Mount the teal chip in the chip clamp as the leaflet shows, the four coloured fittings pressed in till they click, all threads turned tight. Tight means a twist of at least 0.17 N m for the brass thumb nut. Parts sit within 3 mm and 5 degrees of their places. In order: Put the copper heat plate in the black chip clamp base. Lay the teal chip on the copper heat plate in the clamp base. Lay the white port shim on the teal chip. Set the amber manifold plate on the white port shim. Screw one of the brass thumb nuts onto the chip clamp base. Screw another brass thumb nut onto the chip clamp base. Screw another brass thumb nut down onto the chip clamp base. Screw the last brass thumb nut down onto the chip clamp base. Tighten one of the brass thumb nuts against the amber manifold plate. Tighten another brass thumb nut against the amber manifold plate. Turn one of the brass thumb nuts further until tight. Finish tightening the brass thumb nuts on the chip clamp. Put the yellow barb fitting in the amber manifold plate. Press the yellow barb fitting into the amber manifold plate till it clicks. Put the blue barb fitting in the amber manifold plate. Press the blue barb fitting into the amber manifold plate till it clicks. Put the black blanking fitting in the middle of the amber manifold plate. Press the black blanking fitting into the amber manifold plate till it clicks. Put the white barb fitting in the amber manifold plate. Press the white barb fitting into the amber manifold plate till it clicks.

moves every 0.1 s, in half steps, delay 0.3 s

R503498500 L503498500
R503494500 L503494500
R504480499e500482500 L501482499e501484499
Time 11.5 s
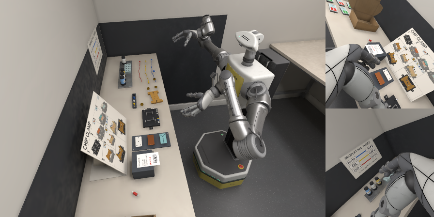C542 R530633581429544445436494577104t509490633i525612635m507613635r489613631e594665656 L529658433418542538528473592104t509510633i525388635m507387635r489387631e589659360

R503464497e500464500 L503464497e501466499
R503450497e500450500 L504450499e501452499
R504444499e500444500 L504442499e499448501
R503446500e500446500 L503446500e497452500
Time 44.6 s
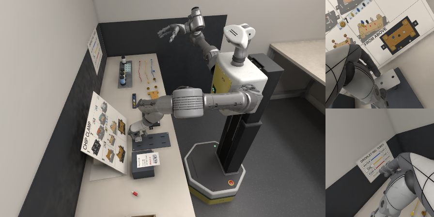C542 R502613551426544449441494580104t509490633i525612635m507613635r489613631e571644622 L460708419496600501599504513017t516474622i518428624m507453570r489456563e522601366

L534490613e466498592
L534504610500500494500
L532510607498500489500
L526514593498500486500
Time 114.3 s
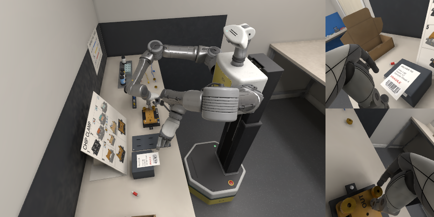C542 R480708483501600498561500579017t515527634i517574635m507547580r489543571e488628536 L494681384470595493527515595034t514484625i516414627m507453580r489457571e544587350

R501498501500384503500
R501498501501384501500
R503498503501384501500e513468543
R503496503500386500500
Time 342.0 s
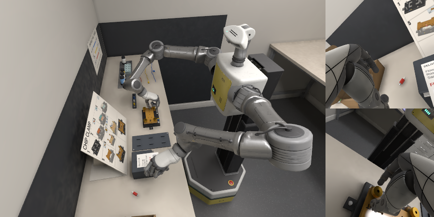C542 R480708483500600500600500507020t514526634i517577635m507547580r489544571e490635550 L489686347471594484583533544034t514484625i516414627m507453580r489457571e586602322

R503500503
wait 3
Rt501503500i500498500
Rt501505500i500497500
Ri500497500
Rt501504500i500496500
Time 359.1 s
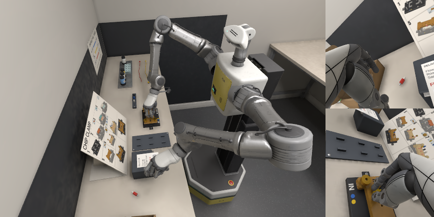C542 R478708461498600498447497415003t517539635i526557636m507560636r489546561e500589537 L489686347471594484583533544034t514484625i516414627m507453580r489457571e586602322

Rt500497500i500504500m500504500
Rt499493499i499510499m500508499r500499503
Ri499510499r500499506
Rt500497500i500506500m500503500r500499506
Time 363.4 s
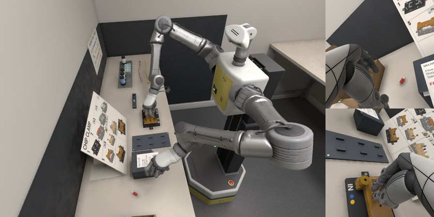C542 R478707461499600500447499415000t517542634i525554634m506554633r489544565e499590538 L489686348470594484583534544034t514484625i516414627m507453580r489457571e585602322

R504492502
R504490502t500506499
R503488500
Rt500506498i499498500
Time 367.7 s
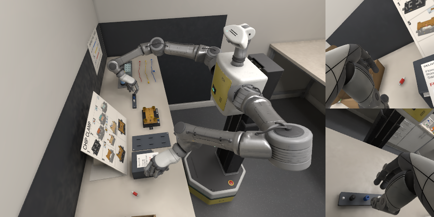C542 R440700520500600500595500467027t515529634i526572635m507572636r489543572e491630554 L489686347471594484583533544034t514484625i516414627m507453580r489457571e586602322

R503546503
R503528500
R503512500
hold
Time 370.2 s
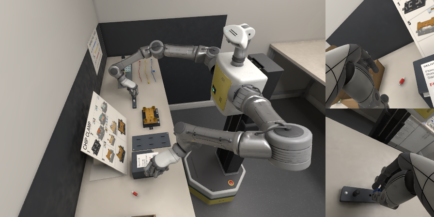C542 R441708518498600499596502473003t517540634i526560635m507558635r489543566e491635553 L489686348471594484583533544034t514484625i516414627m507453580r489457571e586602322

R554486409506404521500t501509498r500501497
R554490411512404516500t501510497r500501498
R553492410515404510500t501510497i498495499r500501498
R550496410517404503500t501510497r500501499
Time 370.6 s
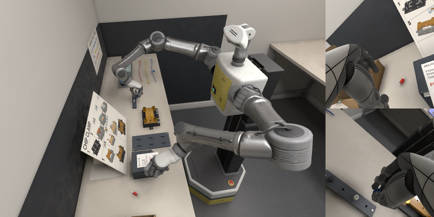C542 R450701502484599496594516530003t517540634i526559635m507558635r489544563e491619549 L489686347471594484583533544034t514484625i516414627m507453580r489457571e586602322

R549500408519404496500t501509497r500502499
R548502411519406491500
R546506414519408485500e508488397
R541506424515416484500t500509497
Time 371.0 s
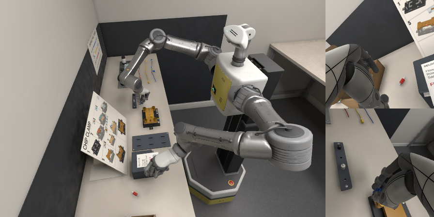C542 R460700483482598494551515585003t517540634i526560636m507559635r489546561e491609532 L489686347471594484583533544034t514484625i516414627m507453580r489457571e586602322

R535506435510430485500t500509497
R526504454505448487500t500509497
R517502471503466492500t500509497
R509500486502482496500t500509497
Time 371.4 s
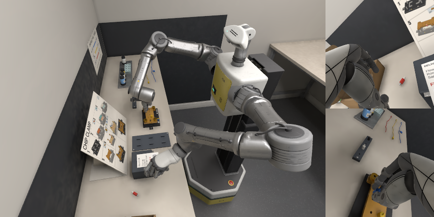C542 R469701466494600498491501600003t517540634i526560636m507558635r489547560e493606512 L489686347471594484583533544034t514484625i516414627m507453580r489457571e586602322

R504500496499492499500t500509497
Rt500509497
R503498503t500509497
Rt500509497m499495498
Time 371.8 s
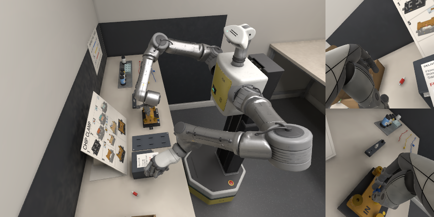C542 R473702460500600500469500595003t517540634i525560636m507558635r489547560e494606506 L489686347471594484583533544034t514484625i516414627m507453580r489457571e586602322

R501504501t500509497
R503512500501500504500t500509497
R504518502t500509497
R503518503t500506498i500496498m500497498
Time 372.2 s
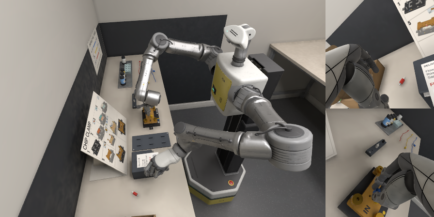C542 R473702460500600500469500595003t517540634i525560636m507558635r489547560e494606506 L489686347471594484583533544034t514484625i516414627m507453580r489457571e586602322

R501514504t500506498r500499501
R500508503t500506499m500497499
R501506501t500507498i499497499
R503506503t500507498
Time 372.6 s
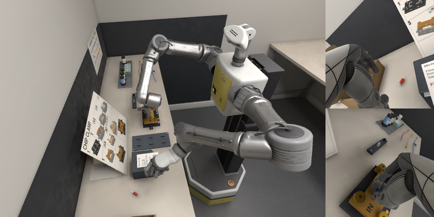C542 R473706460498600500469499595003t517539634i526559636m507558635r489547560e493608505 L489686347471594484583533544034t514484625i516414627m507453580r489457571e586602322

R503504503t500507498
R503502503t499506498
R501502501t499506498
Rt499506498r500500501
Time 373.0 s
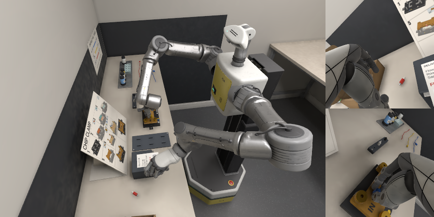C542 R473707460498600500469499595003t517540634i526560636m507558636r489546561e493609505 L489686347471594484583533544034t514484625i516414627m507453580r489457571e586602322

Rt499506498
R503498503t499506498
Rt499507498m500496498
Rt500503499i499498499m500498499
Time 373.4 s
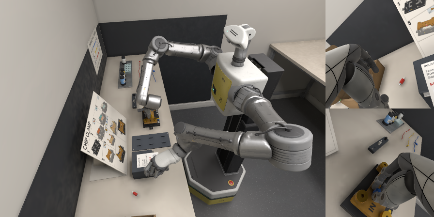C542 R473708460498600500469499595003t517540634i526560636m507558636r489546562e493610504 L489686347471594484583533544034t514484625i516414627m507453580r489457571e586602322

Rt500501500i500501500m500501500
Rt500499500
Ri500501500m500501500
Rt500499500i500501500m500501500
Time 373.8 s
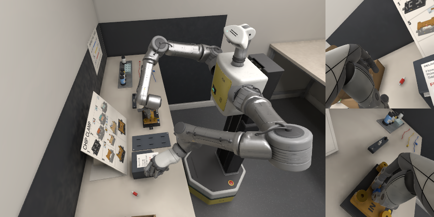C542 R473708460498600500469499595004t517539634i526560635m507558636r489546562e493610504 L489686347471594484583533544034t514484625i516414627m507453580r489457571e586602322

Rt500499500m500502500
Rt499495500i500505500m500506500
Rt499493500i500507500m500509500r500498504
Rt499495500m500507500r500499506
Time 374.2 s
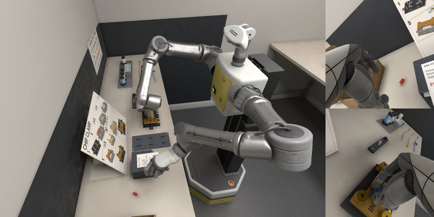C542 R473708460498600500469499595007t517538634i526562636m507560636r489546562e493610504 L489686347471594484583533544034t514484625i516414627m507453580r489457571e586602322

Rt500499500r500499506
Ri499500500r500499505
hold
Rr500499502
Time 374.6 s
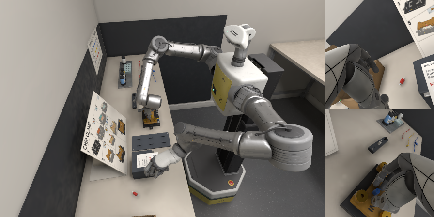C542 R473708460498600500469499595021t516532634i526568636m507569636r489545567e493610505 L489686347471594484583533544034t514484625i516414627m507453580r489457571e586602322

hold
R501494501
R500488503
R501484504500500497500m500499499
R501486504
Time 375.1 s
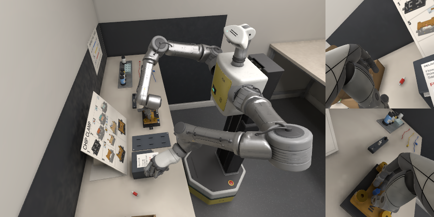C542 R473708460498600500469499595020t516533634i525568636m507569636r489543571e493610505 L489686347471594484583533544034t514484625i516414627m507453580r489457571e586602322

R501490504
R500494503
hold
hold
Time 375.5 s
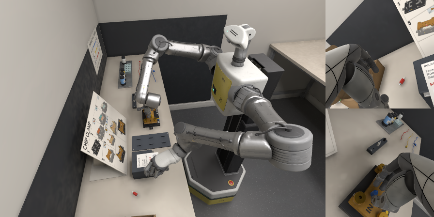C542 R473705460500600500469499595019t516533634i525568636m507568635r489543571e493608505 L489686347471594484583533544034t514484625i516414627m507453580r489457571e586602322

hold
Rt500503500i500496500m500497500
Rt501505500i500494500m500496500
Rm500496500
Rt501504500i500494499m500496500
Rt501504500i500494499m500496500
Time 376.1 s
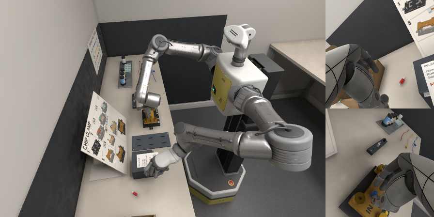C542 R472705460500600500469499595018t516534634i525567636m507567635r489543571e493608506 L489686347471594484583533544034t514484625i516414627m507453580r489457571e586602322

Rt501504500i500495500m500496500
Rt501504500i500496500m500496500
Rt501504500i500497500m500496500
R503500503t501504500m500496500
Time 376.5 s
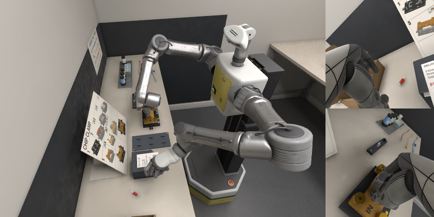C542 R472705460500600500469499595005t517539634i525559635m507562635r489543571e493608506 L489686347471594484583533544034t514484625i516414627m507453580r489457571e586602322

R503504503t500501500m500500499
R501510501t500505498i499498499m500498499r500500499
R501516501t501507497i499497498m500498498r500500497
R501520504t500506498i499498499m500498499
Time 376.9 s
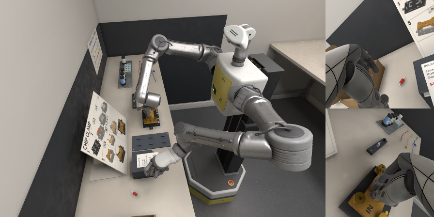C542 R473705460500600500469499595000t517543635i526556635m507558635r489543571e493608506 L489686347471594484583533544034t514484625i516414627m507453580r489457571e586602322

R501524504499500499500t500505498r500500497
R501528504r500500497
R500530506r500501497
R500532503t500505498
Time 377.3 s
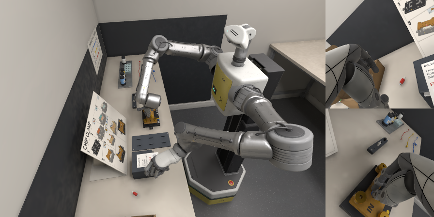C542 R473706460499600500469499595000t518544634i525555635m507557634r489543569e493609505 L489686347470594484583533544034t514484625i516414627m507453580r489457571e586602322

R500534503t500506499
Rt500506499
hold
R501528504
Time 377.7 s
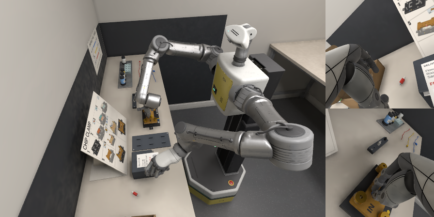C542 R473707460499600500469500595000t517543633i525554634m507557633r489544565e493610505 L489686347470594484583534544034t514484625i516414627m507453580r489457571e585602322

R501520504
R501510504
R501498504
R501492504
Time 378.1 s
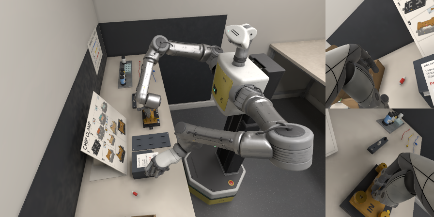C542 R473707460499600500469500595000t517543634i525554635m507557633r489544565e493610505 L489686347470594484583533544034t514484625i516414627m507453580r489457571e585602322

R501488504t500505498
R501488504t500506498
Rt500507498i500497499m500498499
Rt500507498m500498500
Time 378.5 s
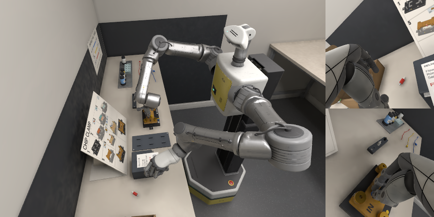C542 R473706460500600500469500595000t517543634i525555635m507557634r489544565e493609506 L489686347471594484583533544034t514484625i516414627m507453580r489457571e586602322

Rt501508497m500498499r500501499
Rt501509497i500498500r500501498
Rt500506498i499500500m500500499r500501499
Rt499498499i501507501m500507501r500499503
Rt498488500i501515501m500515502r500499506
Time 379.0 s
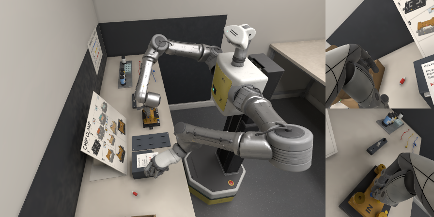C542 R473705460500600500469500595000t518545634i525553634m507555634r489545564e493608506 L489686347471594484583533544034t514484625i516414627m507453580r489457571e586602322

Rt498485501i502518501m500516502r500499506
Rt498487501i500512500r500499505
Rt499494500
hold
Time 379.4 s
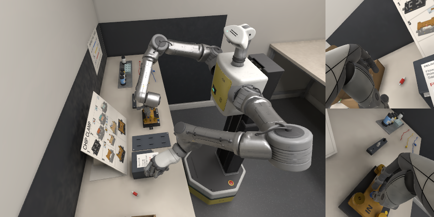C542 R473705461500600500469500595010t517538634i526563636m507565635r489544568e493608506 L489686347471594484583533544034t514484625i516414627m507453580r489457571e586602322

hold
hold
hold
R501490501
R501474504
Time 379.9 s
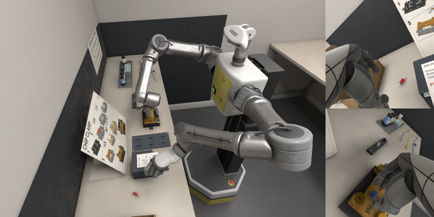C542 R473705461500600500469500595027t515529634i526572635m507572635r489543572e493608506 L489686347471594484583533544034t514484625i516414627m507453580r489457571e586602322

R493464525498490507500
R478464564498470518500e512444557
R463472598498454527500
R456480614499448531500
R455488619503444530500
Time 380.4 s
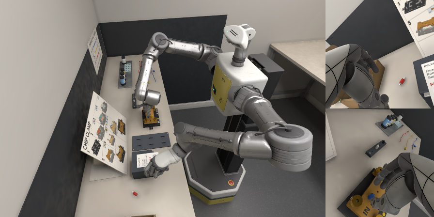C542 R472701462498600500466500594027t515529634i526572635m507572635r489543572e494604509 L489686347471594484583533544034t514484625i516414627m507453580r489457571e586602322

R452494619508444523500
R449500618511444512500e527476611
R446504618514444501500e532486620
R446506618516444491500e539510641
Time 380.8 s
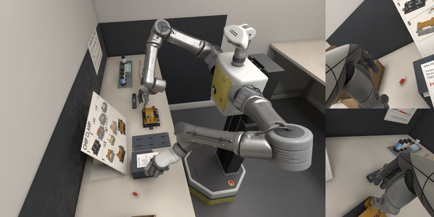C542 R462696483479598494436491576027t515529634i526572635m507572635r489543572e497593529 L489686348470594484583533544034t514484625i516414627m507453580r489457571e586602322

R446512618516444482500e545536654
R448514611514448476500e546544635
R454514597511456476500e539546603
R463508572508466482500e527542573
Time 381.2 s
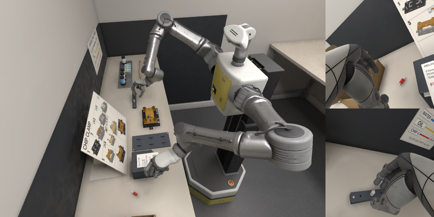C542 R451697506480598494411485544027t515529634i526572635m507572635r489543572e504590555 L489686347471594484583533544034t514484625i516414627m507453580r489457571e586602322

R476504547503478489500e515534546
R486500526500488494500e508520523
R497500511e501510507
Re497506500
